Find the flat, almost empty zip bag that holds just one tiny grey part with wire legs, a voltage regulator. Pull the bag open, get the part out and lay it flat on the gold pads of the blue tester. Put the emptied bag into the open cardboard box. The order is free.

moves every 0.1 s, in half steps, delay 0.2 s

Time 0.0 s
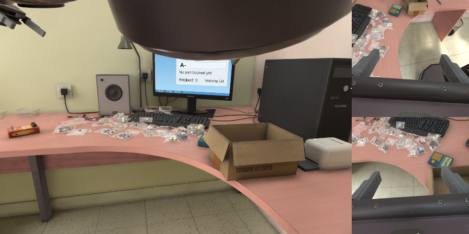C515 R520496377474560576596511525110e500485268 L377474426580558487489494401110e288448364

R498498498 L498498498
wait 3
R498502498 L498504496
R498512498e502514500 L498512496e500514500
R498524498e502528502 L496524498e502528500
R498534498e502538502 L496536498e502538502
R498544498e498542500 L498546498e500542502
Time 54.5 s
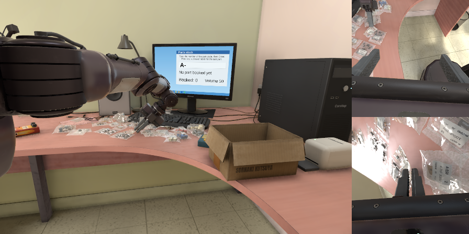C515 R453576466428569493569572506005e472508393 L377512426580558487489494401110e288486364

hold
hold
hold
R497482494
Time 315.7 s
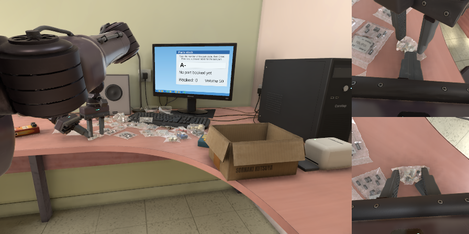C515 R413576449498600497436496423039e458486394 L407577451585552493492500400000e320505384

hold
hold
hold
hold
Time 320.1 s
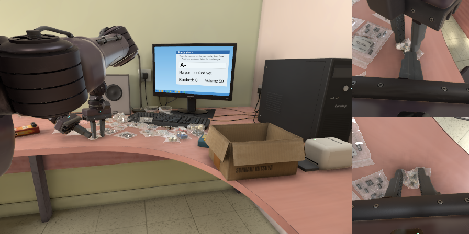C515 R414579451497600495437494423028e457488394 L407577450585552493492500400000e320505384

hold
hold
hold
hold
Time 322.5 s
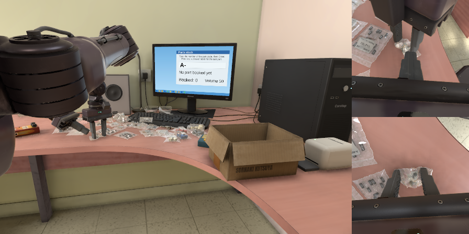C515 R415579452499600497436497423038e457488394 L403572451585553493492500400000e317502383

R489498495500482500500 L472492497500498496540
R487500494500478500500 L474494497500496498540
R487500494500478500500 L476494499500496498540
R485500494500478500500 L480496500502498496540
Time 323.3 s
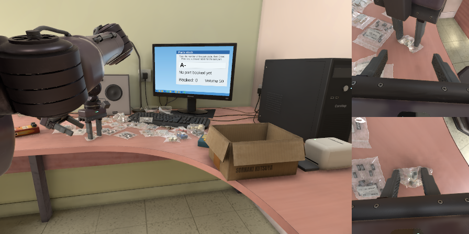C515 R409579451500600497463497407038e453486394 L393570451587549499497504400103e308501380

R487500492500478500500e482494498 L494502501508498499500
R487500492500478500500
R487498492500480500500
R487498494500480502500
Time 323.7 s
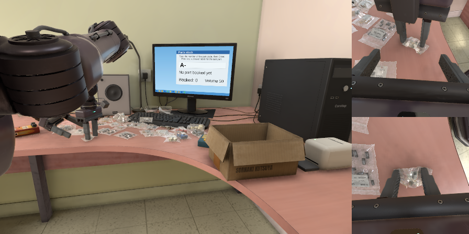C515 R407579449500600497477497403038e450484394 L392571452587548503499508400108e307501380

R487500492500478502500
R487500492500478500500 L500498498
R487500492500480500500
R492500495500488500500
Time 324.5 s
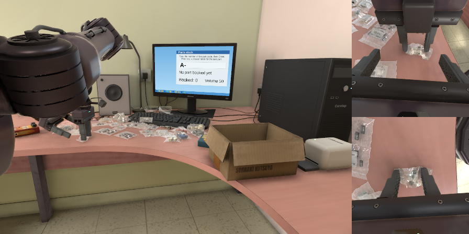C515 R402579448500600497499497400038e447483393 L392571452587548503499508400108e307501380

L502498498
L502498500
hold
hold
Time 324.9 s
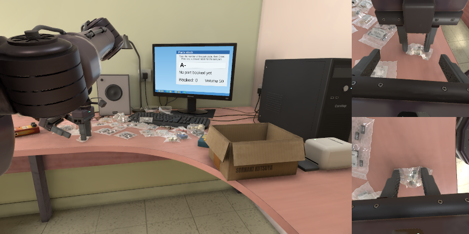C515 R402579448500600497499497400038e447483393 L392571452587548503499508400108e307501380

hold
hold
hold
hold
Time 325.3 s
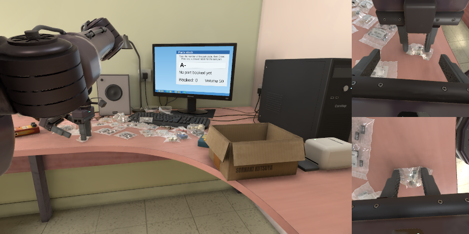C515 R402579448500600497499497400038e447483393 L392571452587548503499508400108e307501380

hold
hold
hold
hold
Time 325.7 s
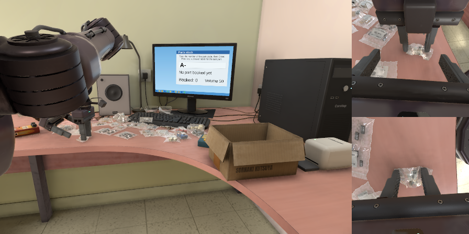C515 R402579448500600497499497400038e447483393 L392571452587548503499508400108e307501380

hold
hold
hold
hold
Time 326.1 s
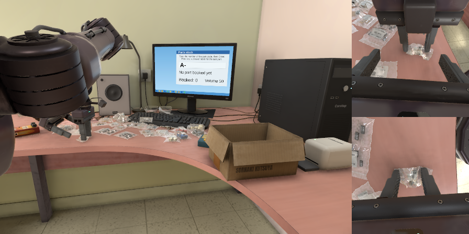C515 R402579448500600497499497400038e447483393 L392571452587548503499508400108e307501380

hold
hold
hold
hold
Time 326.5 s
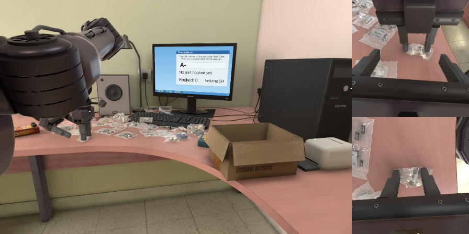C515 R402579448500600497499497400038e447483393 L392571452587548503499508400108e307501380

hold
hold
hold
hold
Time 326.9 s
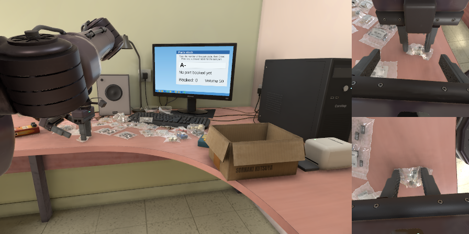C515 R402579448500600497499497400038e447483393 L392571452587548503499508400108e307501380

hold
hold
hold
hold
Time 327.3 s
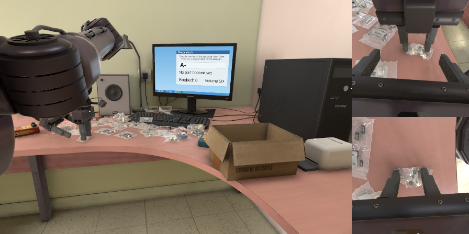C515 R402579448500600497499497400038e447483393 L392571452587548503499508400108e307501380

hold
hold
hold
hold
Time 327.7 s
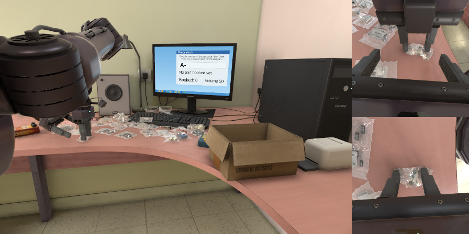C515 R402579448500600497499497400038e447483393 L392571452587548503499508400108e307501380

hold
hold
hold
hold
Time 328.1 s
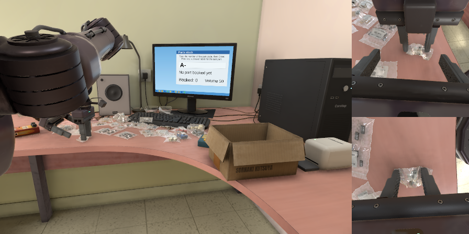C515 R402579448500600497499497400038e447483393 L392571452587548503499508400108e307501380

hold
hold
hold
hold
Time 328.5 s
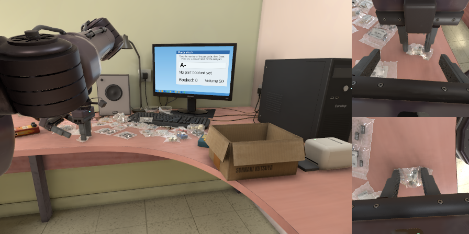C515 R402579448500600497499497400038e447483393 L392571452587548503499508400108e307501380

hold
hold
hold
hold
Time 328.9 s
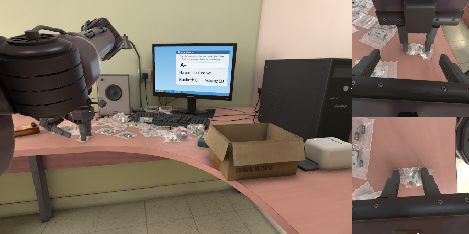C515 R402579448500600497499497400038e447483393 L392571452587548503499508400108e307501380

hold
hold
hold
hold
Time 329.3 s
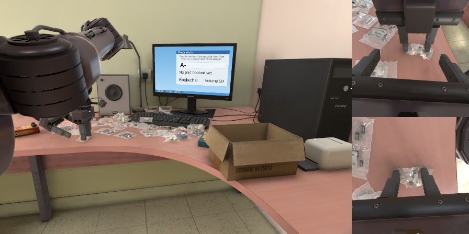C515 R402579448500600497499497400038e447483393 L392571452587548503499508400108e307501380

hold
hold
hold
hold
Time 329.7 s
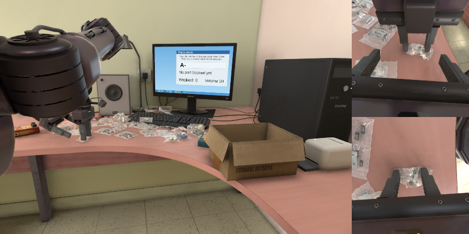C515 R402579448500600497499497400038e447483393 L392571452587548503499508400108e307501380

hold
hold
hold
hold
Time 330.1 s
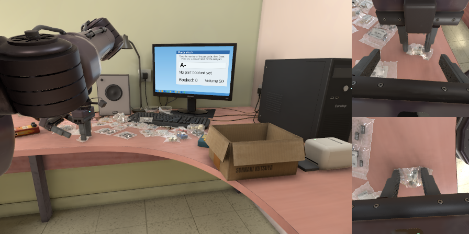C515 R402579448500600497499497400038e447483393 L392571452587548503499508400108e307501380

hold
hold
hold
hold
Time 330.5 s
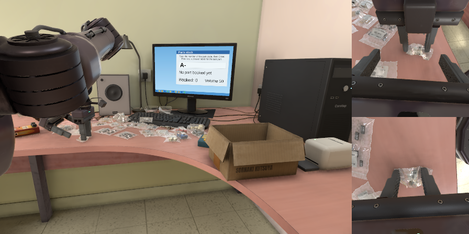C515 R402579448500600497499497400038e447483393 L392571452587548503499508400108e307501380

hold
hold
hold
L515506496498500500490
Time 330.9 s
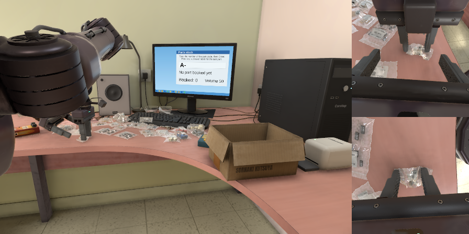C515 R402579448500600497499497400038e447483393 L392571452587548503499508400108e307501380

L529510495
L533512494496500500500
L531510495
L525508497498500500500
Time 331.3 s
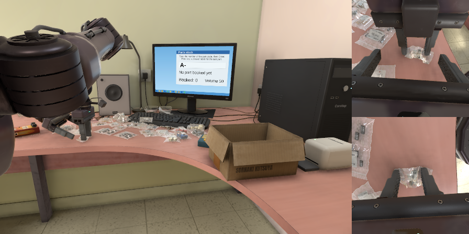C515 R402579448500600497499497400038e447483393 L398573451588548501498506400098e310503381

L520504500
L518504500
L514504500
L508504501
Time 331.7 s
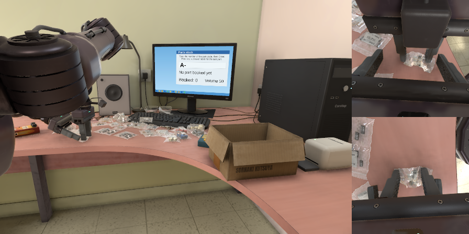C515 R402579448500600497499497400038e447483393 L402575452588548501498505400098e313505382

L504504500
L502504498
L502504498
L500506498
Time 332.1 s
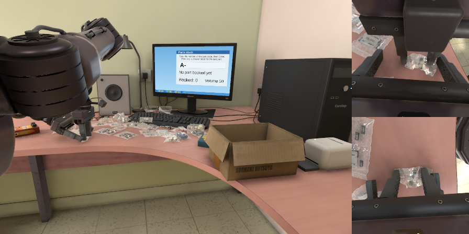C515 R402579448500600497499497400038e447483393 L403576452588548501498505400098e315506383

L500506498
L498506498500498502500
L498506498
hold
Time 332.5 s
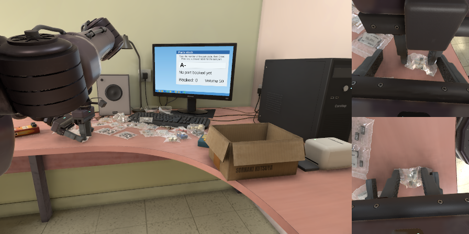C515 R402579448500600497499497400038e447484393 L403576452588548501499505400098e315507383

hold
R502498498500500500512
R502498504502500500500
R503498510504500502524
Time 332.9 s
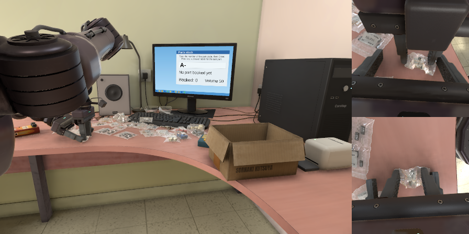C515 R402579448500600497499497400038e447483393 L403576452588548501499504400098e315507383

R503498512504500504500
R505498511504500504500
R503498508
R504498504
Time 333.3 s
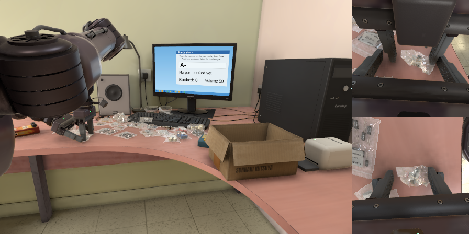C515 R403579451498600500499500400062e448484394 L403576452588548501499504400098e315507383

R502498502
R502498502
R500498502
R500500502500500500496
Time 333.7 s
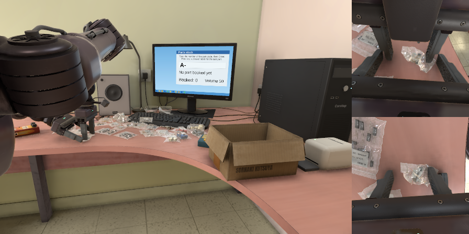C515 R403579452497600500499500400062e448484394 L403577452588548501499504400098e315507383

R502500500
R502498500500500500493
hold
R500498500
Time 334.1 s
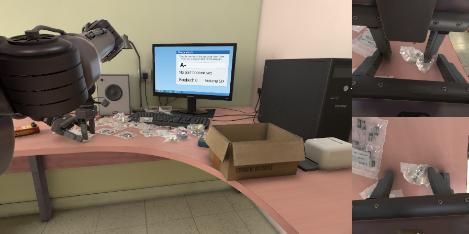C515 R403579453497600500499500400062e447485394 L403577452588548501499504400098e315506383

hold
hold
hold
hold
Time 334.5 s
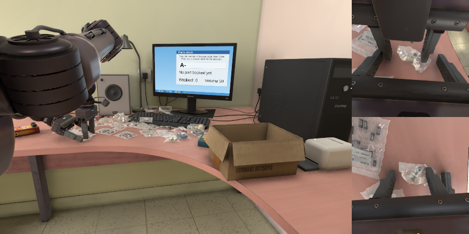C515 R403579453497600500499500400055e447485394 L403577452588548501499504400098e315506383

hold
hold
hold
R502500498
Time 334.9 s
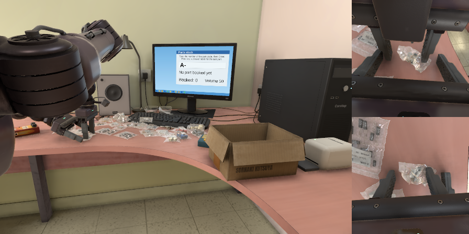C515 R403579453497600500499500400055e447485394 L403577452588548501499504400098e315506383

hold
hold
hold
hold
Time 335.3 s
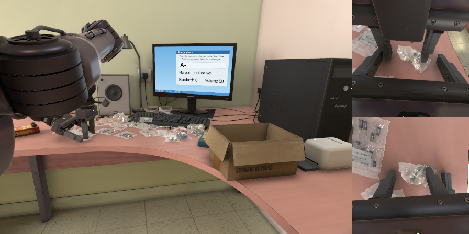C515 R403579453497600500499500400055e447485394 L403577452588548501499504400098e315506383

hold
hold
hold
hold
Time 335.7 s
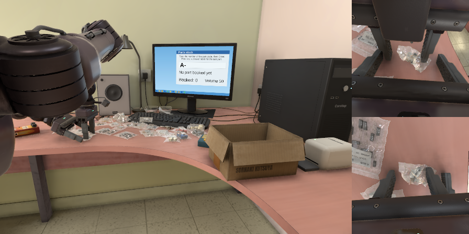C515 R403579453497600500499500400055e447485394 L403577452588548501499504400098e315506383

hold
hold
hold
hold
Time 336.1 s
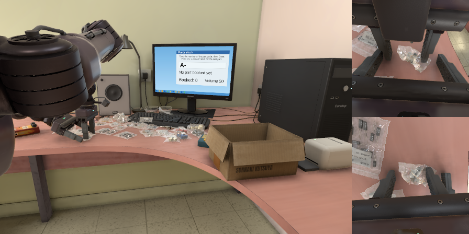C515 R403579453497600500499500400055e447485394 L403577452588548501499504400098e315506383

hold
hold
hold
hold
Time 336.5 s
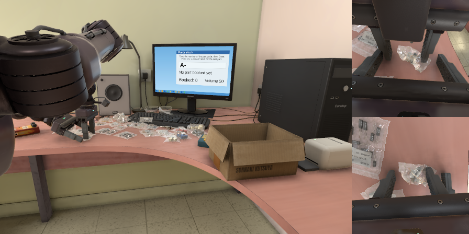C515 R403579454497600500499500400055e447485394 L403577452588548501499504400098e315506383

hold
hold
hold
hold
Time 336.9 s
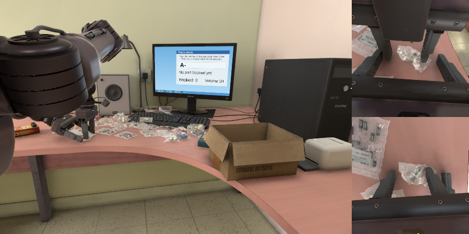C515 R403579453497600500499500400055e447485394 L403577452588548501499504400098e315506383

hold
hold
hold
hold
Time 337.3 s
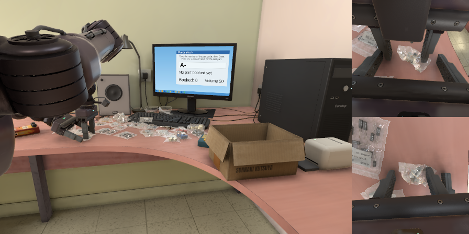C515 R403579453497600500499500400055e447485394 L403577452588548501499504400098e315506383

hold
hold
hold
hold
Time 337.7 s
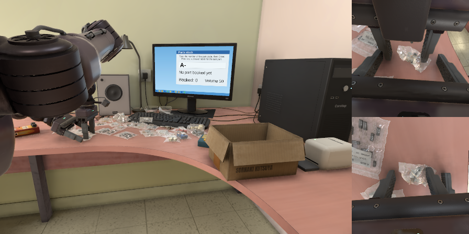C515 R403579453497600500499500400055e447485394 L403577452588548501499504400098e315506383

hold
hold
hold
hold
